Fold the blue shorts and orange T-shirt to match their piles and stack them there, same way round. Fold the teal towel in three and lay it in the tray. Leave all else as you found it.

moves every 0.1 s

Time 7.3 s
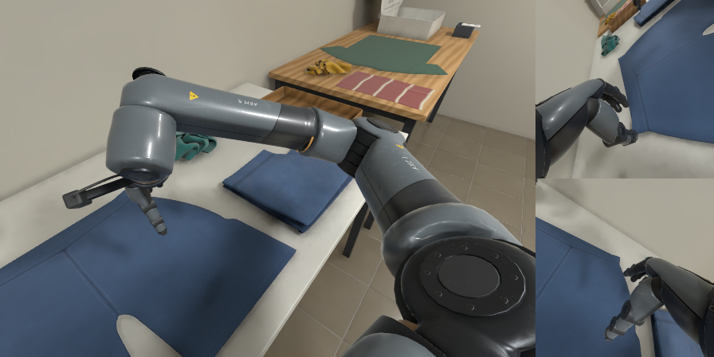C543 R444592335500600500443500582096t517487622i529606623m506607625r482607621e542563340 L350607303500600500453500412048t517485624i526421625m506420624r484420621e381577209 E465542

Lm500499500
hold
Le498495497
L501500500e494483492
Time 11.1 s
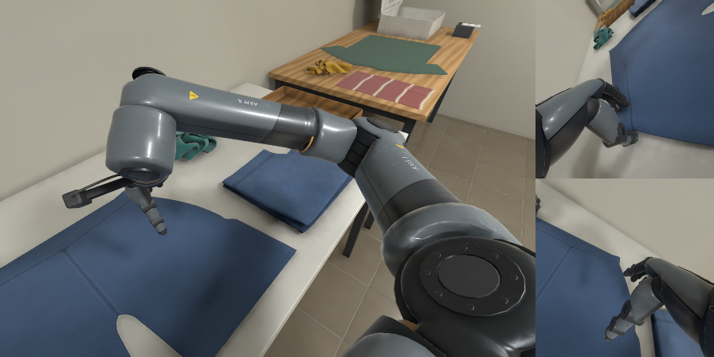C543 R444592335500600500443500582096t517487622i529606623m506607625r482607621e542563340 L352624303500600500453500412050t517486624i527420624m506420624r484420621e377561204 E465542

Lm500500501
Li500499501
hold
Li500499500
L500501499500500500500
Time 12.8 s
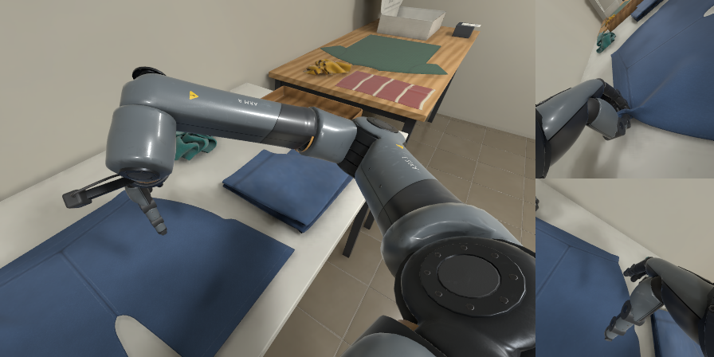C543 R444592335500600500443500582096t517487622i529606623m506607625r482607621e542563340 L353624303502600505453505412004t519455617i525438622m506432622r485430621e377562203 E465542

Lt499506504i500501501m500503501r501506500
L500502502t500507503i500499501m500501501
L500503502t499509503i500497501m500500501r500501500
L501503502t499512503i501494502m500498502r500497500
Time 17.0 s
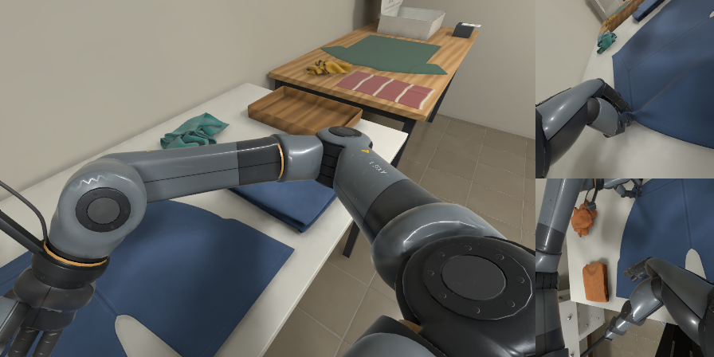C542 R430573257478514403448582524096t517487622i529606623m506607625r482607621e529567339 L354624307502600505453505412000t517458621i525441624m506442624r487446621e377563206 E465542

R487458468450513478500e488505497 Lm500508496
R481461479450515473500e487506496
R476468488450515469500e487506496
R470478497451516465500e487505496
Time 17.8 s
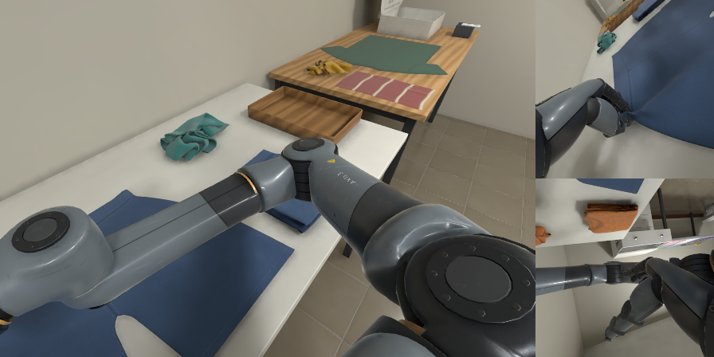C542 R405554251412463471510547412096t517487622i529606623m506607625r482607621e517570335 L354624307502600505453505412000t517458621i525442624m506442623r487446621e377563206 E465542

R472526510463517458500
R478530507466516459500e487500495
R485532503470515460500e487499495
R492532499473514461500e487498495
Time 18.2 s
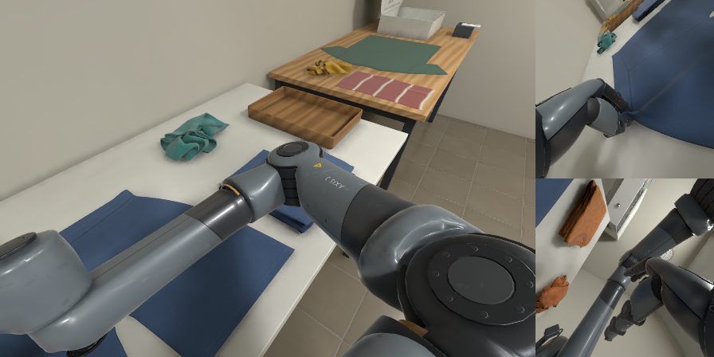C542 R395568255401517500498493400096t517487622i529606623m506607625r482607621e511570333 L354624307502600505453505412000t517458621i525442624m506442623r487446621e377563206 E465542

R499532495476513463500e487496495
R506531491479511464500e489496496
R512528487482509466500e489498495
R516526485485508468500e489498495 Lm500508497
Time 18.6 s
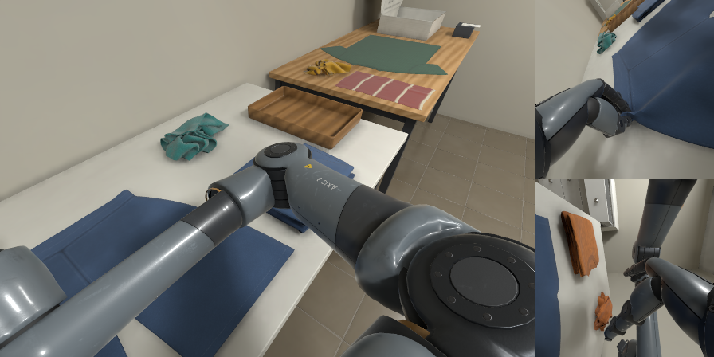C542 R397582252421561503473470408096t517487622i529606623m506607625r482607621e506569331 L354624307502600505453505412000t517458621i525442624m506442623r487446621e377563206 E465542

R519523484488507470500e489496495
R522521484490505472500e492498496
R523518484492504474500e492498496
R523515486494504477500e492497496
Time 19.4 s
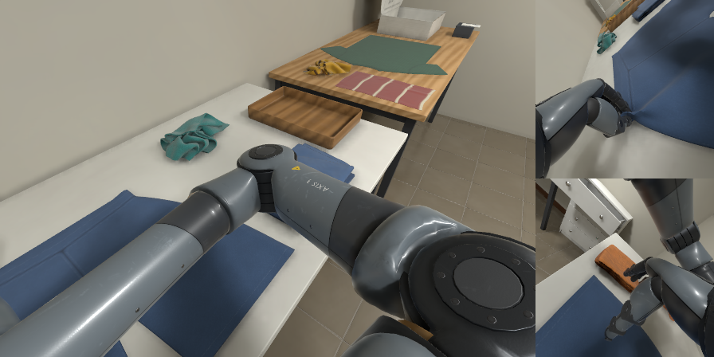C542 R418599239485598490441482422096t517487622i529606623m506607625r482607621e500568328 L354624307502600505453505412000t517458621i525442624m506442624r487446621e377563206 E465542

R508503496499500493500
R504501498499500497500
hold
hold
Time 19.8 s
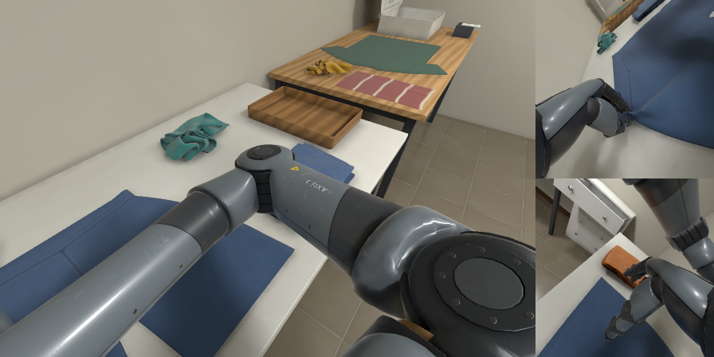C542 R421599237491599489439486422096t517487622i529606623m506607625r482607621e499568328 L354624307502600505453505412000t517458621i525442624m506442624r487446621e377563206 E465542

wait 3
R499501501
R499501502
hold
R499500501
R499500500
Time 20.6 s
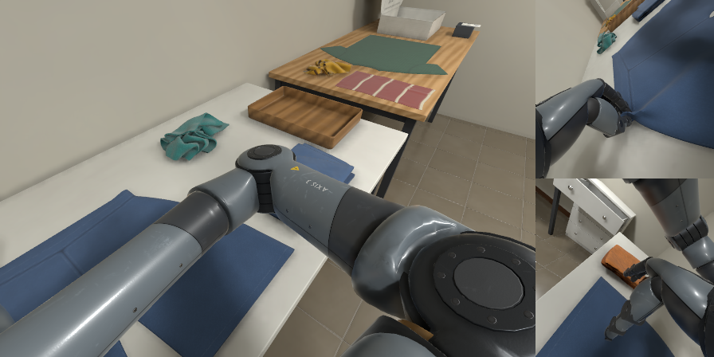C542 R421600238491599489439486422096t517487622i529606623m506607625r482607621e500568328 L354624307502600505453505412000t517458621i525442624m506442624r487446621e377563206 E465542

Rt500501500i500499500m500499500r500499500
R498502497501500499500t500504501i500498501r500498500
R496504492t500499500i500498501
R495506488502500499500t500502501i500497501m500496500r500496500
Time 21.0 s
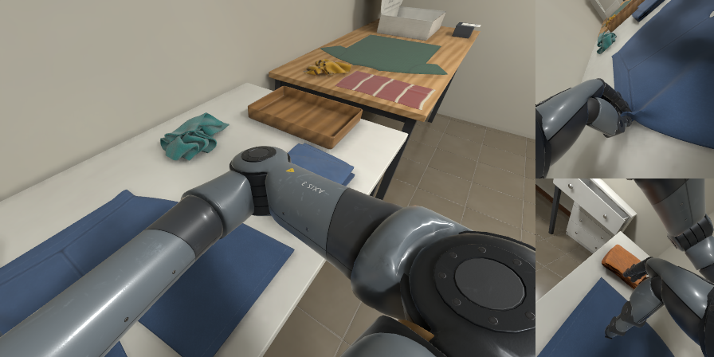C543 R420601235492599490439487422096t517488622i529604624m506606625r482605621e498568326 L354624307502600505453505412000t517458621i525442624m506442624r487446621e377563205 E465542

R495507487502500498500t500504501i500497501m500499500r500499500
R494508487502500498500t500506501i500496500m500495500r500495500
R494509486t500505501i500501500m500499500r500495500
R494510486502500499500t500513503i500496501m500496501r500495500
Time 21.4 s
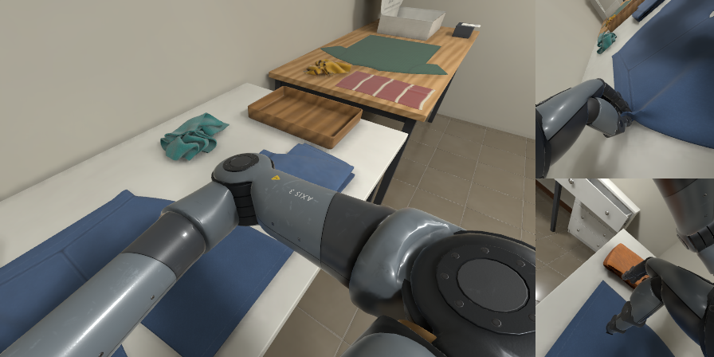C542 R418604229495600493439491421089t517495624i528598626m506602625r483599621e492568322 L354624307502600505453505412000t517458621i525442624m506442624r487446621e377563206 E465542

R495511487502500498500t500503500i500502499m500497500r500498500
R495511488502500498500t500502499i500496499m500496500r500495500
R495512489502500499500i500496498m500495499
R495512489502500499500t500501499i500495498m500495500r500495500
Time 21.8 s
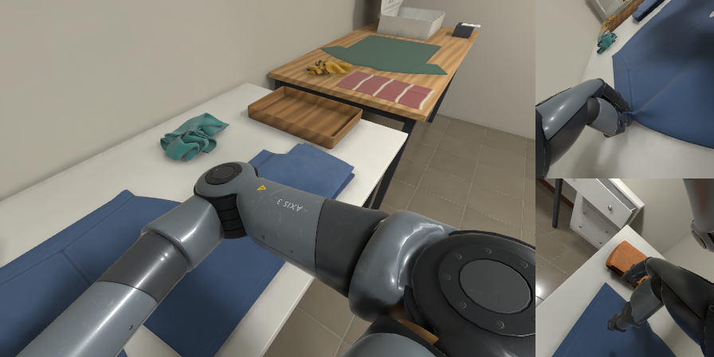C542 R416609224497600496439495421078t517500624i528592625m506597624r483594621e487568316 L354624307502600505453505412000t517458621i525442624m506442624r487446621e377563206 E465542

R496512489502500498500t500504500i500500499m500494500r500495500
R496513490502500498500t500505500i500496500m500495500r500495500
R496513491502500499500t500505500i500495500m500494500r500495500
R497514492502500499500t500505500m500495500r500495500
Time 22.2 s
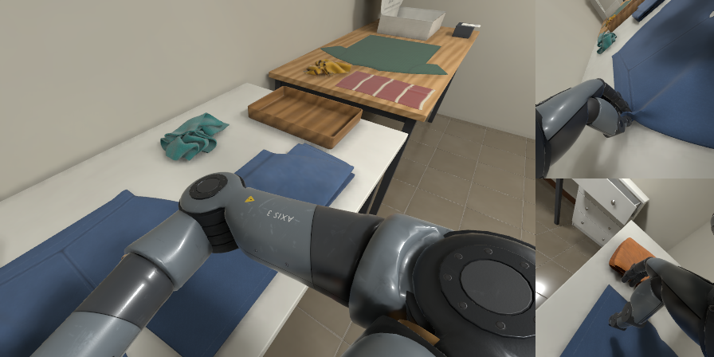C542 R414615219500600500439500421067t517505624i527587625m506590624r484588621e483569311 L354624307502600505453505412000t517458621i525442624m506442624r487446621e377563206 E465542

R497514494502500499500t500505500i500496500m500494500r500495500
R497513494501500499500t500505500i500495500m500495500r500495500e494499492
R498513495501500499500t500504500i500495500m500495500r500495500e494495494
R499508497501500499500t500504500i500496500m500495500e496495496
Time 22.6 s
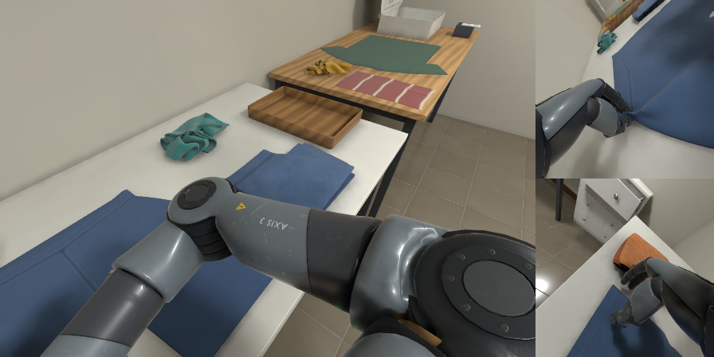C542 R413620217501600502439502421057t517510624i527582625m506584625r484582621e480568308 L354624307502600505453505412000t517458621i525442624m506442624r487446621e377563206 E465542

R500503499t500507500i500496500m500498500
Rt499500500i500499500
Rt500503500i500497500m500498500
Rt500499500i500501500m500499500
R499501501i500501500m500499500
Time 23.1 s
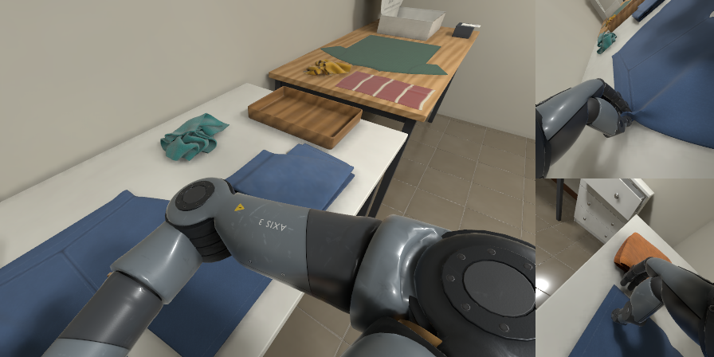C542 R413621217502600502439503421049t517514624i526579625m506580625r484580621e480568308 L354624307502600505453505412000t517458621i525442624m506442624r487446621e377563206 E465542

R499503501e498494500
R499504500e497489501
R500504500e497491500
R500504501e499494501
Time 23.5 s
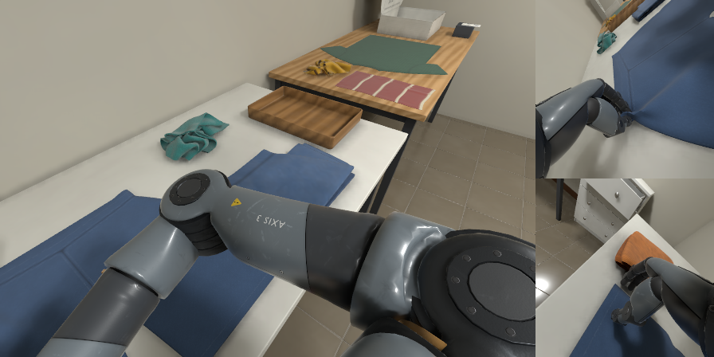C542 R413623217502600502439503421050t517513624i527580625m506580625r484580621e479565308 L354624307502600505453505412000t517458621i525442624m506442624r487446621e377563206 E465542

R500504501e500499500
R499504501
R499504500
R500500500 L499501500
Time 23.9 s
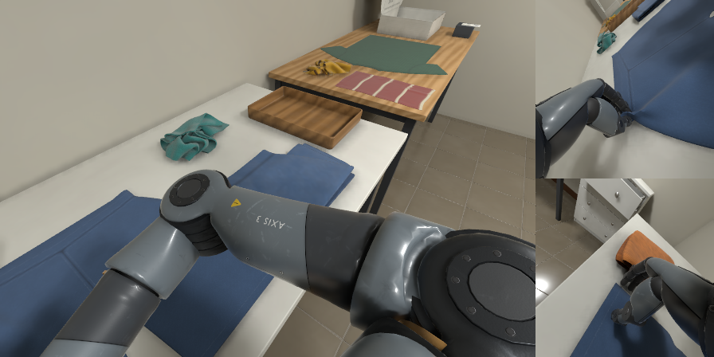C543 R413624217502600502439502421050t517513624i527580625m506580624r484580621e479565308 L354624307502600505453505412000t517458621i525442624m506442624r487446621e377563205 E465542

R500500501
L500501501
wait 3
Rt500501500
R500501500
R500502500
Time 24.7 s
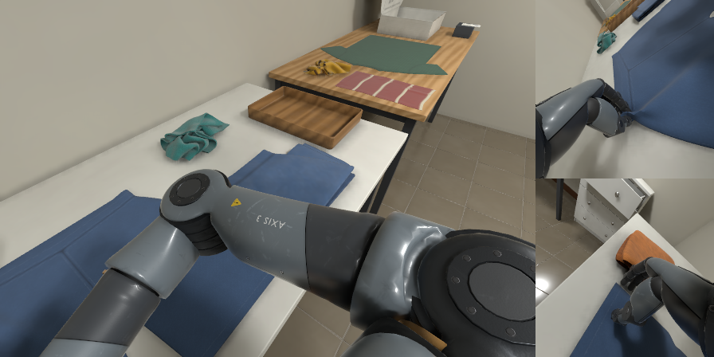C543 R413624217502600502439503421050t517513624i527580625m506580624r484580621e479565308 L354624307502600505453505412000t517458621i525442624m506442624r487446621e377563205 E465542

R500503500499500501500t499500500
R500504500
R500503501499500500500
Rt500502500i500499500m500499500r500499500
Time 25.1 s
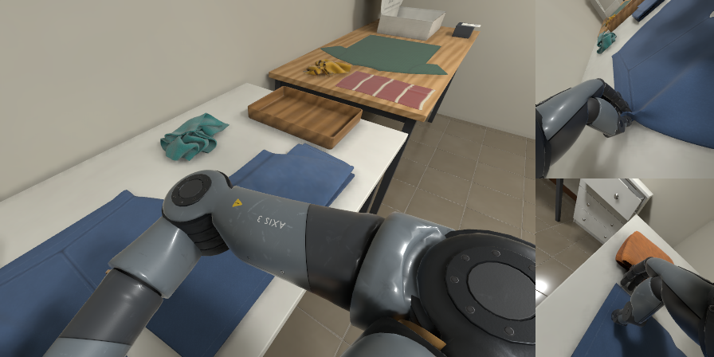C543 R413624216501600501439501421050t516513624i527580625m506580625r484580621e479565308 L354624307502600505453505412000t517458621i525442624m506442624r487446621e377563205 E465542

R500504502499500501500t500504500i500498500r501494500
R501504502t501512499i500494500m500497500
R501503502t500503500i500497500m500497500r500498500
R501503502t501508499i500496499r500497500
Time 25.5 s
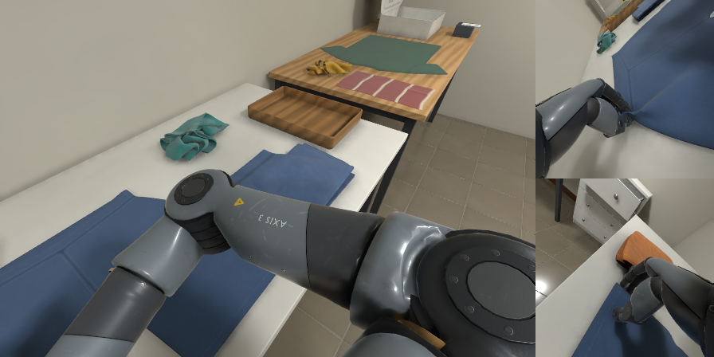C543 R414624217501600500439501421042t516517623i526576625m506577624r485575621e480566309 L354624307502600505453505412000t517458621i525442624m506442624r487446621e377563205 E465542

Rt502521496i499488498m500493499r500495500
R501503502t503533491i499482496m500490498
R501503502t503531490i499483496m500489497r500496500
R501502501t502517494i499489497m500491498r501494500
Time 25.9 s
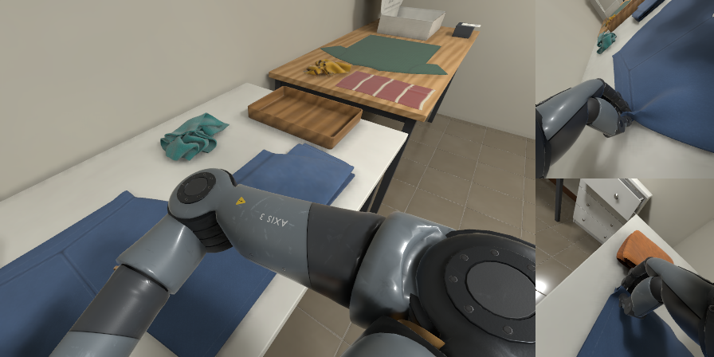C543 R414624218500600500439500421003t518544617i525561622m506566622r485570621e481566309 L354624307502600505453505412000t517458621i525442624m506442624r487446621e377563205 E465542

R501502501t501504500i500494499m500495500r501493500
Rt501497502i500497500m500498501r501493500
R501503502t500495503i500498500m500499501r500495500 Lm500509496
Rt500494503i500499501m500499501r500496500
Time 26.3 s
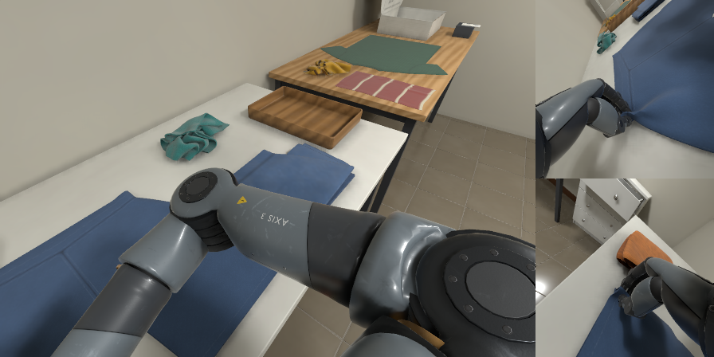C543 R414624218500600500439499421004t518541619i525560623m506563623r486562621e481566310 L354624307502600505453505412000t517458621i525442624m506442624r487446621e377563206 E465542

R502503502t500494503m500500501r500498500
R502504503t499489504i500505502m500502502r500503500
R502504503t499494503i500503501m500501501r500500499
R502504503t500501500i500499500m500499500r500498500
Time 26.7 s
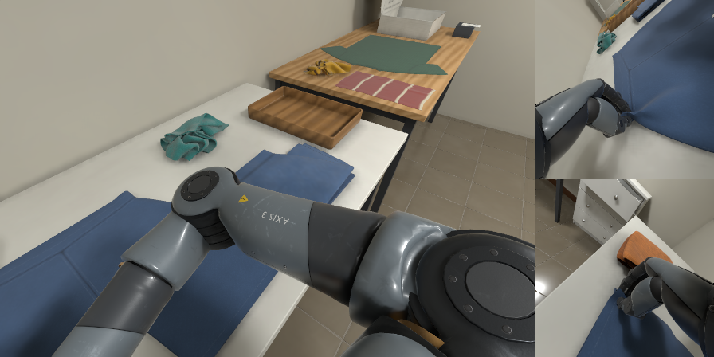C543 R415624219500600499439499421010t517537622i525563624m506564624r486561621e481566311 L354624307502600505453505412000t517458621i525442624m506442624r487446621e377563206 E465542

R501504503t501509497i499493498m500496499
R501504503t502516494i499489496m500494498r500497500
R501503502t503523489i499485494m500492497
R501503502t503523489i499485494m500493497
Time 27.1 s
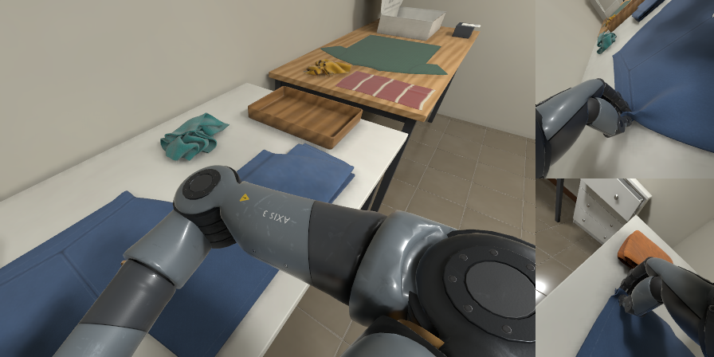C543 R415624219500600500439500421000t517543620i525560623m506560623r486558621e482566311 L354624307502600505453505412000t517458621i525442624m506442624r487446621e377563206 E465542

R502503502i499484494r500499500
R502503503t504522489m500493498
Ri499483493m500492497r500498500
R501504503t504522489
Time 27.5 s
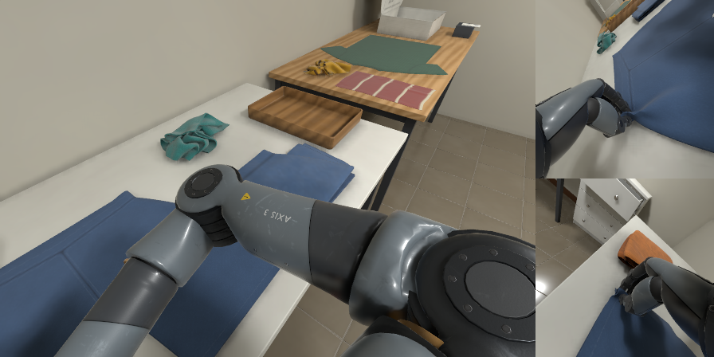C543 R416624220500600499439499421000t517544620i525560624m506560623r487557621e482566312 L354624307502600505453505412000t517458621i525442624m506442624r487446621e377563206 E465542

Ri499482493m500491497
Rt504523488
hold
R501503502r500499500
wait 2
R501495503500500498500i498481492 L500496500
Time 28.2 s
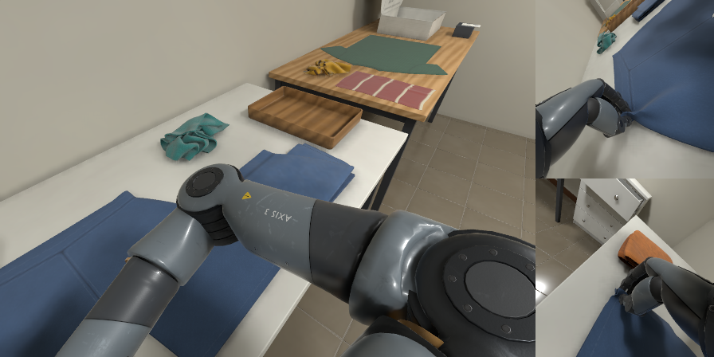C543 R416624220500600499439499421000t517544620i525560624m506560624r487555621e483566312 L354624307502600505453505412000t517458621i525442624m506442624r487446621e377563206 E465542

R502487505498501498500 L500491500
R503481506497501498500m500491496 L500487501500499500500
R504480507497500498500t505523488m500491496r500499500 L501486502
R505480507497500498500 L502486502
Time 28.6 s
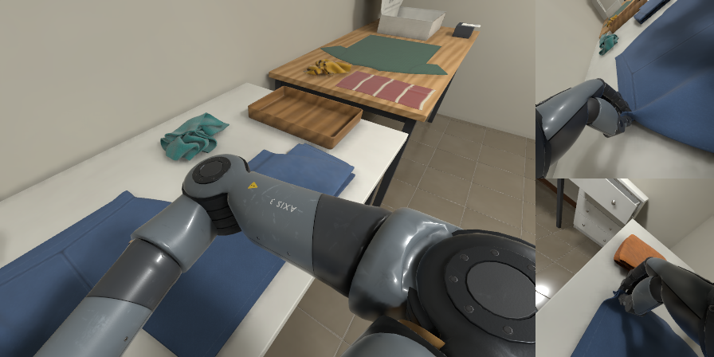C543 R418617222503600496438498422000t516544620i525559624m506560624r487555621e485564315 L355619307502600505454505411000t517458621i525442624m506443624r487446621e377561205 E465542

R505480508497500498500 L502488502
R505480508497500498500 L502488503500499500500
R506480510497501498500 L503487504
R507480510497501498500 L504487504
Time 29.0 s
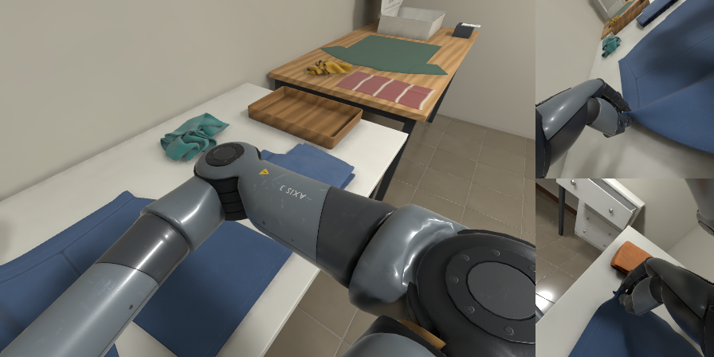C543 R420608226506599491437496422000t516544620i525559624m506560624r487555621e488561320 L356614308502600505455505411000t517458621i525442624m506443624r487446621e377559205 E465542

R508480511496501498500 L504487505
R509481513496500498500 L504488506499499500500
R509481514497500498500 L505488507
R509482514497501498500 L506488507
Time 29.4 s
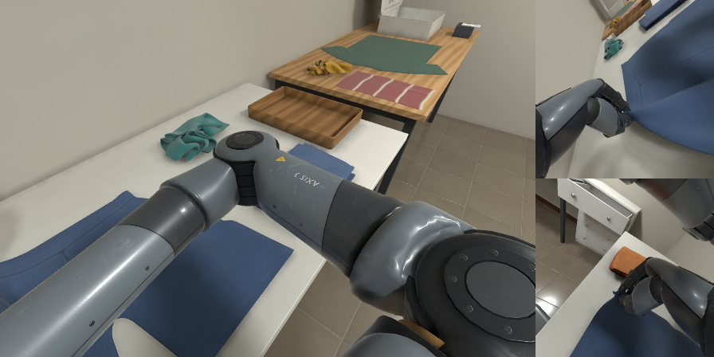C543 R424599231508599485437494423000t516544620i525559624m506559624r487555621e494559325 L358608311502600504456504411000t517458621i525442624m506443624r487446621e377557206 E465542

R510482514496501498500 L506488507
R511482515496500498500 L506489508
R512483516497500499500 L507489509500499500500
R512483517497501499500t505523488e518493512 L508489510
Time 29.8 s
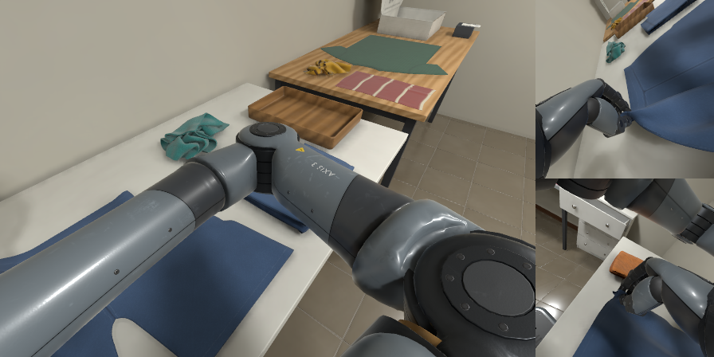C543 R429592238510597480436491424000t516544620i525559624m506559624r487555621e501559330 L360603314502600504456504410000t517458621i525442624m506443624r487446621e377556208 E465542

R513483518497501498500e519495512 L508489510e501493506
R514484519497500498500 L508490510
R514486519497500499500 L508490511500499501500
R514487519497501499500 L509492511
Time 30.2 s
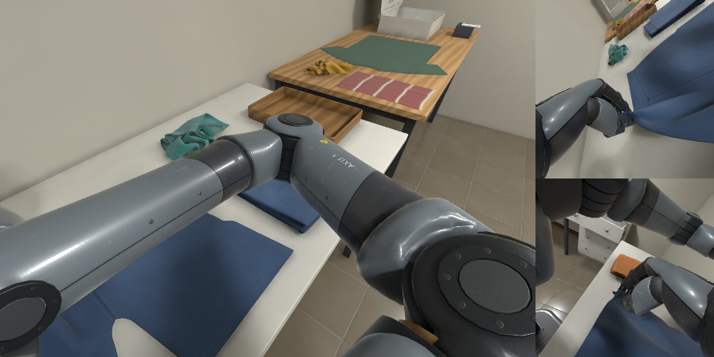C543 R435585246511596475435488425000t516544620i525559624m506559624r487555621e510558335 L364599319502600504457504410000t517458621i525442624m506443624r487446621e377554211 E465542

R515488520497501498500 L510492512
R516490521497501499500 L510493512500499500500
R516491521498501500500 L509494513
R517491522498501500500 L510494514
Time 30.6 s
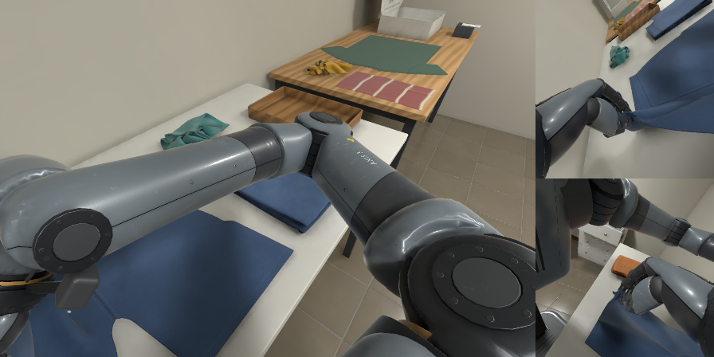C543 R442580255511595471433485427000t516544620i525559624m506559624r487555621e521559339 L368596324501600504458504409000t517458621i525442624m506443624r487446621e377554215 E465542

R517491522498500500500 L511494514499499500500
R518492523498500500500 L512494514
R518492523498501500500 L511495515
R518494523498501500500e530499502 L512496515
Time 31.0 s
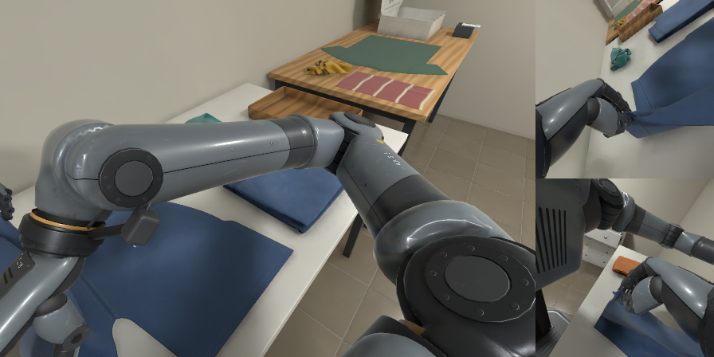C543 R450576265510594468432483428000t516545620i525559624m506559624r487555621e534561340 L373594331501600503459503409000t517458621i525442624m506443624r487446621e378554221 E465542

R518495523498501500500 L511496515500499500500
R518497523498501500500 L511498514
R518499523498500500500 L511499514
R518501522499500501500 L511500514
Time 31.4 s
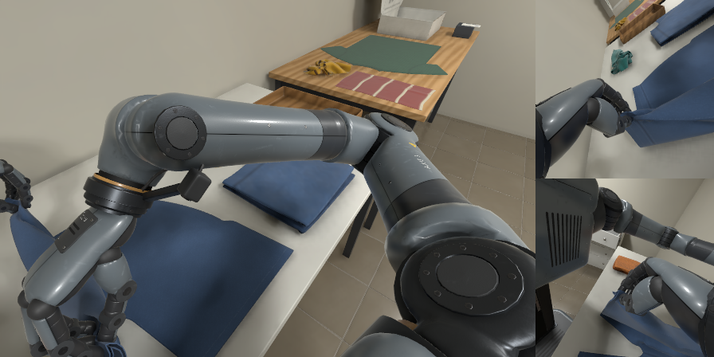C543 R458575275509593465432480430000t516545620i525559624m506559624r487555621e548562340 L378592337501600502459503409000t517458621i525442624m506443624r487446621e379554227 E465542

R519502523499501501500t505523488 L510501513500499500500
R519503523499501501500 L510502513
R519504522499500501500 L511502513
R519504522499501502500 L510503513500499500500e504498510
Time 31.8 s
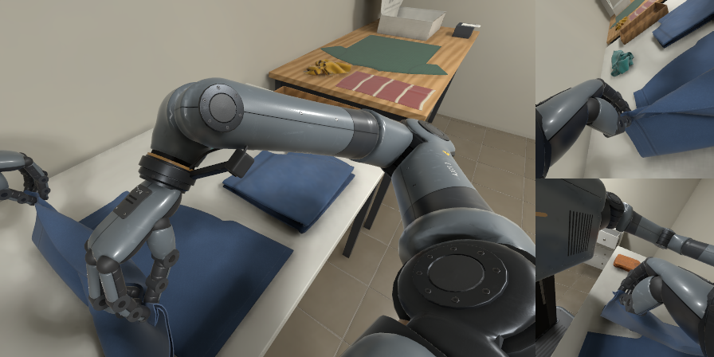C543 R465576284506593464431478431000t516545620i525559624m506559624r487555621e561563337 L382593342501600502460503408000t517458621i525442624m506443624r487446621e381554232 E465542

R518505523e528495491 L510503513
R518506522500500501500 L510503513
R518506521500500502500 L509504512
R518507521499501502500 L509504512500499501500
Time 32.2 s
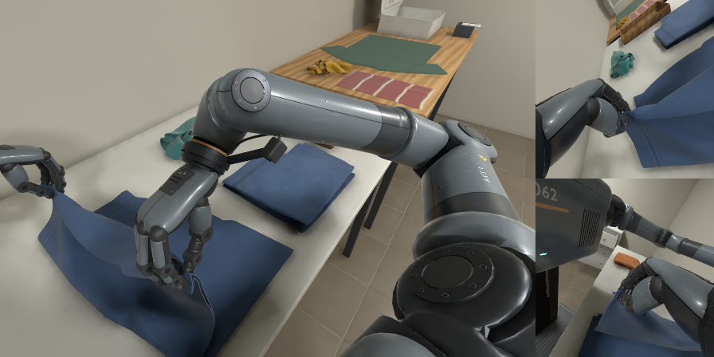C543 R474578295502593463431474432000t516545620i525559624m506560624r487555621e573561332 L387595349501600502461502408000t517458621i525442624m506443624r487446621e383554237 E465542

R517507520499501502500 L509504511
R517508519500501502500 L510505511500499500500
R517510519501501502500 L509506511
R516512519501500503500 L508507511
